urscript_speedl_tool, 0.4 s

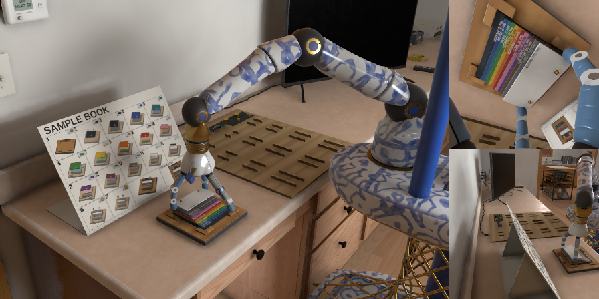R -67 674 1044, 0 100 0, -77 0 63, 142, tips 0 -112 126, 61 31 149, -62 31 149. Base. Camera 1492, 0 45 89, 100 -1 0

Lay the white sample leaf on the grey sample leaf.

speedl(in_tool([0.001, 0.000, 0.010, 0.00, 0.00, 0.00]), a=5)
rq_move(12)
set_thumb([0.000, 0.000, 0.000])
set_index([0.000, 0.000, 0.000])
set_middle([0.000, 0.000, 0.000])
set_base([0.000, 0.000, 0.000])
